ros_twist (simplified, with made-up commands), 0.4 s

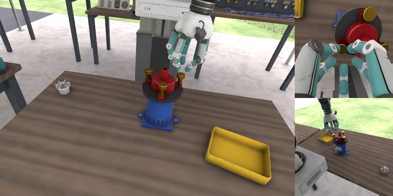R 520 135 226, 4 -11 -99, -76 -64 4, 33, tips 0 -25 146, 24 -8 146, 14 20 146, -15 20 146, -24 -8 146. Base. Camera 1047 107 475, -79 -11 -60, -19 98 7

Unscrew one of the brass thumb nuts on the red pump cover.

twist: {linear: {x: -0.001, y: 0.001, z: -0.025}, angular: {x: 0.00, y: 0.00, z: -0.03}}
gripper: {position: 0.034}
thumb: {thumb_x: 0.000, thumb_y: 0.000, thumb_z: 0.000}
index: {index_x: 0.000, index_y: 0.000, index_z: 0.000}
middle: {middle_x: 0.000, middle_y: 0.000, middle_z: 0.000}
ring: {ring_x: 0.000, ring_y: 0.000, ring_z: 0.000}
little: {little_x: 0.000, little_y: 0.000, little_z: 0.000}
cmd_vel: {linear: {x: 0.000, y: 0.000}, angular: {z: 0.000}}
